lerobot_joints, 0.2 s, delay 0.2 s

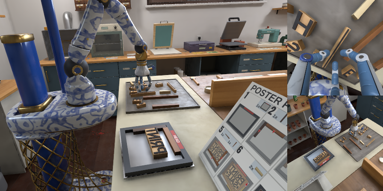R joints -18 22 11 124 -7 35 120, 389 171 58, 0 -1 -100, 8 -100 1, 32, tips 0 -24 146, 21 12 147, -21 12 147. Torso joints 572. Base. Camera 298 -879 452, 8 92 -39, 99 -11 -4
{"j1.pos": -18.4, "j2.pos": 21.5, "j3.pos": 10.6, "j4.pos": 123.8, "j5.pos": -7.3, "j6.pos": 35.3, "j7.pos": 119.6, "grip.pos": 23, "thumb_x.pos": 0.0, "thumb_y.pos": -24.3, "thumb_z.pos": 146.4, "index_x.pos": 20.9, "index_y.pos": 11.7, "index_z.pos": 146.8, "middle_x.pos": -21.1, "middle_y.pos": 12.3, "middle_z.pos": 146.8, "t1.pos": 572.4, "forward.pos": 0.0, "left.pos": 0.0, "turn_left.pos": 0.0}

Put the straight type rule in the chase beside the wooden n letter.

{"j1.pos": -19.4, "j2.pos": 24.8, "j3.pos": 9.5, "j4.pos": 124.6, "j5.pos": -8.4, "j6.pos": 31.2, "j7.pos": 120.6, "grip.pos": 18, "thumb_x.pos": 0.0, "thumb_y.pos": -19.2, "thumb_z.pos": 146.4, "index_x.pos": 16.9, "index_y.pos": 10.2, "index_z.pos": 146.8, "middle_x.pos": -17.1, "middle_y.pos": 9.8, "middle_z.pos": 146.8, "t1.pos": 572.4, "forward.pos": 0.0, "left.pos": 0.0, "turn_left.pos": 0.0}
